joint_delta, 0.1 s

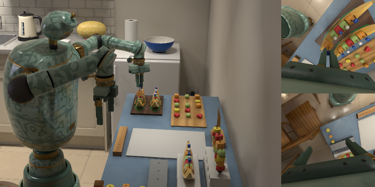R joints 136 62 -105 102 157 -130 87, 454 -344 1130, 0 0 -100, 0 100 0, 110. L joints 104 95 -94 118 125 -102 5, 372 451 955, 7 -10 -99, 75 66 -1, 11. Torso joints 286. Base. Camera 901 -1559 1721, -23 90 -37, 97 25 1

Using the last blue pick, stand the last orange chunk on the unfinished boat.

L489507490494480522477498 B500500500
